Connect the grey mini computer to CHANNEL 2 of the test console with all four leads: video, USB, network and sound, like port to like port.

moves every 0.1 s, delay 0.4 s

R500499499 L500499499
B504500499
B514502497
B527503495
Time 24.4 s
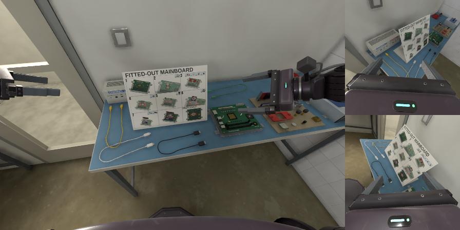C549 R561574336430553547528460587110e631552230 L407564338557558558575491435110e370540222 E498549

B536504493
B541505492
R500501502 B541505492
B535504493
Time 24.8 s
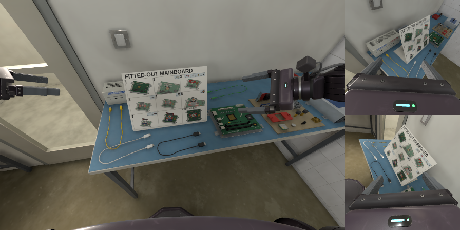C548 R561573337430553548528459587110e631552234 L407563339557558558575492435110e370541225 E498549

B525502495
B512501498
L502497493
hold
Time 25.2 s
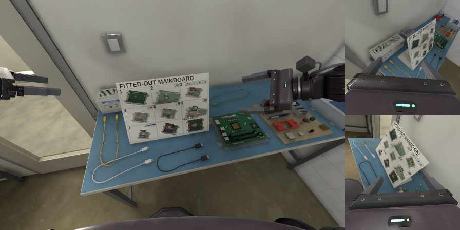C549 R561574336430554547528460587110e631552229 L407564338557559557575490435110e371540220 E498549

hold
hold
hold
hold
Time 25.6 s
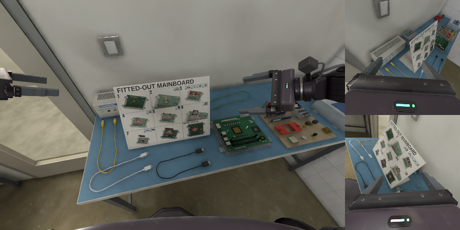C549 R561573336430553547528459587110e631552230 L407563338557558558575491435110e370540221 E498549

hold
hold
hold
L512500505498503500460
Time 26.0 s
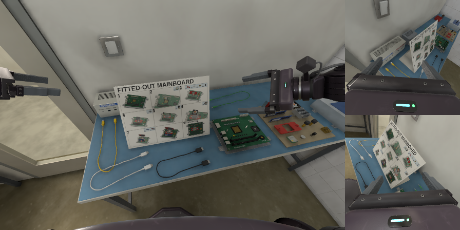C549 R561574337430553547528460587110e631552230 L407564338557558558575491435110e370541222 E498549

L523500512496506500460
L527501514495507500460
L527501512494508500500e501542566
L528501510493509500500e507523560
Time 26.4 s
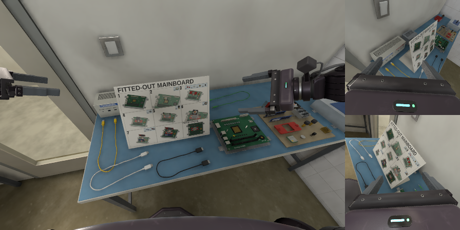C549 R561573337430553547528460587110e631552231 L409563340558559556574490433110e370542226 E498549

L531498511494509501460e510502548
L533498512495509501460e510490539
Re501501502 L536499515495509500500e512484538
L539499518494509500500e516483541
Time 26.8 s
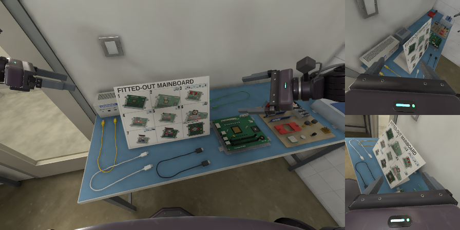C549 R561574336430553547528460587110e631552230 L421564345565563543565484426085e370556250 E498549

L542499520494509499500e521482542
L542500521493509499500e525478541
L542501520493510499500e531476542
L543501519494510499500e536472540
